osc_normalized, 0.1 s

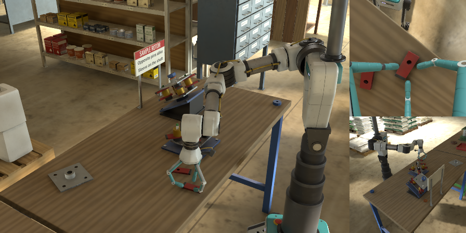R 486 261 -2, 1 0 -100, 28 96 0, 51, tips 0 -31 171, 27 17 171, -27 16 171. Base. Camera 317 1476 988, 16 -86 -48, -98 -18 -1

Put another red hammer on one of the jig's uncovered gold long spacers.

[0.002, -0.002, -0.028, 0.000, 0.000, 0.000, 0.42, 0.000, 0.000, 0.000, 0.000, 0.000, 0.000, 0.000, 0.000, 0.000, 0.000, 0.000, 0.000]
